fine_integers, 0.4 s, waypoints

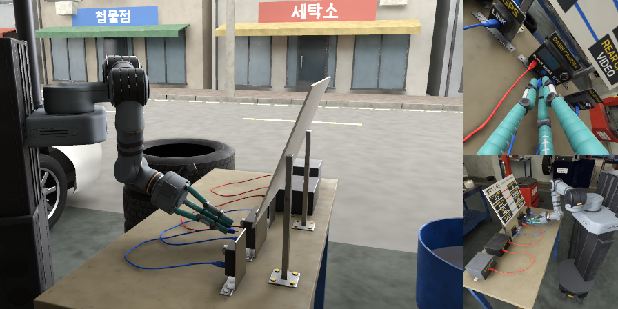R 431 -326 48, 74 -52 -42, 34 -24 91, 14. Base. Camera 154 -1252 461, 29 93 -23, 95 -30 1
43149,-32550,4848,18253,9499,6101,1421,0,0,0

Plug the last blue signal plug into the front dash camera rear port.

45006,-33865,4826,18200,9622,6155,30,-8,-3,-2
